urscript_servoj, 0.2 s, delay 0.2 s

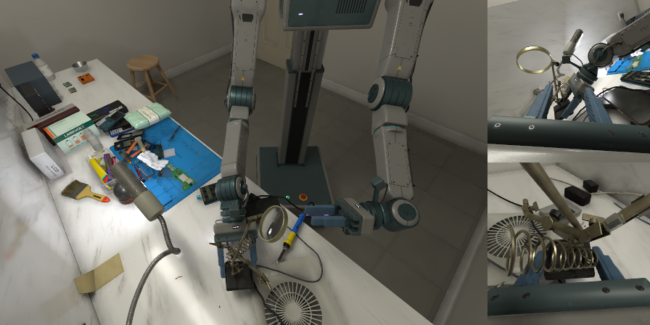R joints 22 6 63 -152 25 -33, 787 -282 69, 88 11 -46, 19 -97 13, 70. L joints 41 -10 33 88 -81 -141, 694 -99 184, 3 -100 5, -83 -6 -56, 47. Torso joints 836. Camera 1000 -242 715, -67 -4 -74, -2 100 -4
servoj([0.3904, 0.1098, 1.0989, -2.6554, 0.4297, -0.5823]) # right
rq_move(93) # right
servoj([0.7097, -0.1809, 0.5725, 1.5349, -1.4065, -2.4571]) # left
rq_move(145) # left
set_torso([0.836])

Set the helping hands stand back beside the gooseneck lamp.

servoj([0.4083, 0.1107, 1.0652, -2.7156, 0.3931, -0.3995]) # right
rq_move(116) # right
servoj([0.6439, -0.1160, 0.6197, 1.5950, -1.4387, -2.1932]) # left
rq_move(149) # left
